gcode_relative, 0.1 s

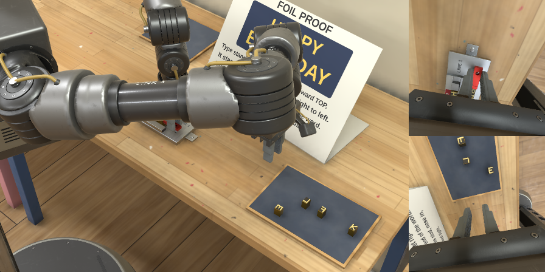R 523 -321 124, 0 0 -100, -91 -41 0, 23. L 404 -68 44, 0 0 -100, -91 -41 0, 15. Base. Camera -10 -1035 1055, 32 63 -71, 89 -45 1

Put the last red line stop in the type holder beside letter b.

T2 G91 G1 X-0.3 Y0.1 Z-4.9 A0.0 B0.0 C0.0 S0.0
